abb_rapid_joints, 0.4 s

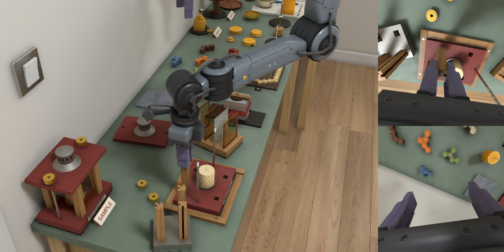R joints -35 -1 10 135 24 -101 -32, 218 -326 257, 0 0 -100, 0 100 0, 94. L joints -3 0 12 91 -5 -88 137, 408 316 137, 0 0 -100, -60 -80 0, 17. Torso joints 787. Base. Camera 639 1112 869, -23 -76 -60, -96 29 0
T_ROB_R: MoveAbsJ [-34.8,-1.3,9.6,134.5,24.0,-100.9,-32.2], vmax, fine, tool0;
T_ROB_R: g_MoveTo 94.0;
T_ROB_L: MoveAbsJ [-2.7,-0.3,11.7,90.9,-5.3,-88.0,137.1], vmax, fine, tool0;
T_ROB_L: g_MoveTo 17.3;
Set_torso [786.5];
Set_base [0.0,0.0,0.0];

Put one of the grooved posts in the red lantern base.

T_ROB_L: MoveAbsJ [-2.6,-0.2,11.5,89.4,-5.1,-86.8,137.1], vmax, fine, tool0;
T_ROB_L: g_MoveTo 9.5;
